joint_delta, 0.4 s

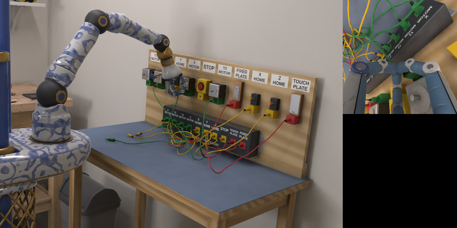R joints -12 32 -16 79 -1 49 -8, 668 -34 219, 36 -16 -92, 93 15 33, 3, tips 0 -13 132, 6 -3 133, -8 -2 133. Torso joints 577. Base. Camera -685 -1463 582, 66 72 -23, 74 -66 7

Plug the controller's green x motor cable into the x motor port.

R599512563463637545365497t500506496i487500492m513499492 B500500500
